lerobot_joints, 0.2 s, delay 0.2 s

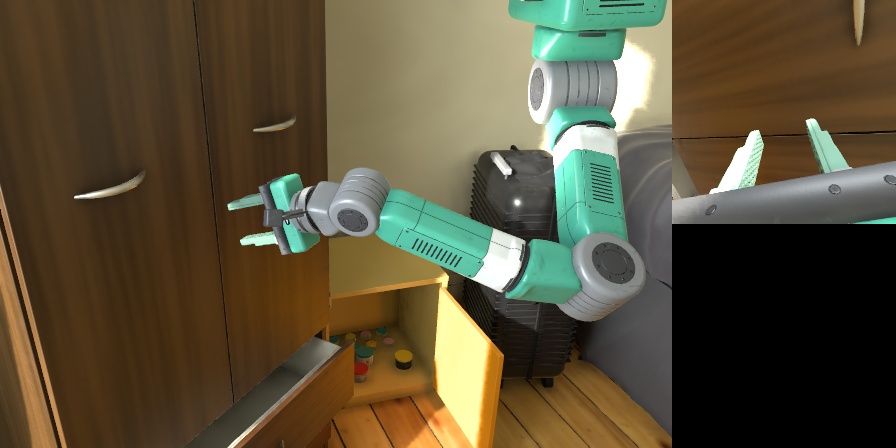R joints -75 55 80 111 -82 -44 -66, 570 4 915, 67 -66 -34, 23 -26 94, 49. Torso joints 15. Base. Camera 662 917 1333, -23 -88 -42, -96 26 -1
{"j1.pos": -74.7, "j2.pos": 55.0, "j3.pos": 79.6, "j4.pos": 111.4, "j5.pos": -82.3, "j6.pos": -43.6, "j7.pos": -65.8, "grip.pos": 45, "t1.pos": 15.4, "forward.pos": 0.0, "left.pos": 0.0, "turn_left.pos": 0.0}

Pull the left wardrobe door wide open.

{"j1.pos": -67.1, "j2.pos": 51.5, "j3.pos": 68.8, "j4.pos": 98.0, "j5.pos": -91.8, "j6.pos": -31.9, "j7.pos": -52.6, "grip.pos": 45, "t1.pos": 15.0, "forward.pos": -0.1, "left.pos": 0.0, "turn_left.pos": 0.0}
